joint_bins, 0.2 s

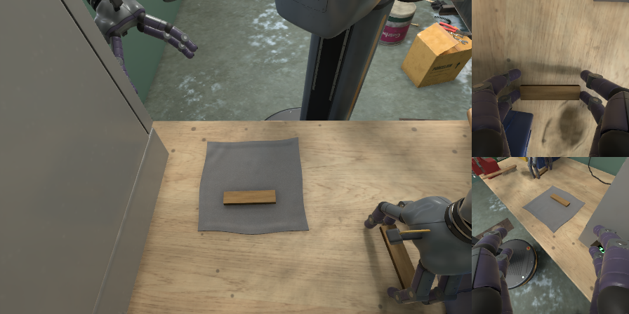R joints 44 47 -26 120 107 -87 58, 545 -53 186, -9 75 -65, 100 7 -6, 151, tips 22 -87 176, 22 87 176, -22 87 176, -22 -87 176. L joints 67 110 -78 106 -78 71 -132, 443 545 21, 14 -10 -98, -59 -81 0, 106, tips 22 63 176, 22 -62 176, -22 -68 175, -22 68 175. Torso joints 604. Camera 699 478 582, -27 -47 -84, -76 64 -11

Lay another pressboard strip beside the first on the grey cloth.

128 128 128 128 128 128 128 255 128 128 128 128 128 128 128 128 128 128 128 128 128 128 129 128 128 129 128 182 128 128 128 128 128 128 128 130 128 128 127 128 128
